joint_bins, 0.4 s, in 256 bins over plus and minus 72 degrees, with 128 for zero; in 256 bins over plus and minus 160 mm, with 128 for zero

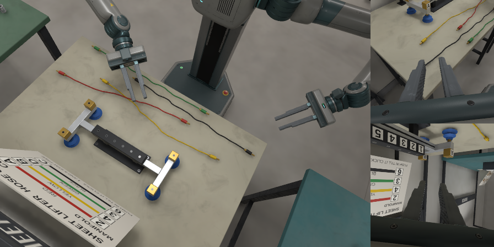R joints 112 39 -128 121 -20 -26 -51, 661 -15 208, 60 75 -29, -76 64 10, 28. L joints 88 111 -93 123 130 -42 -49, 438 463 162, 59 -58 -55, -67 -74 6, 28. Torso joints 715. Base. Camera 962 257 949, -38 -11 -92, -51 85 11

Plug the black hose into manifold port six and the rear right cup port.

126 112 140 142 186 71 139 55 127 99 137 118 103 101 136 56 127 128 128 128
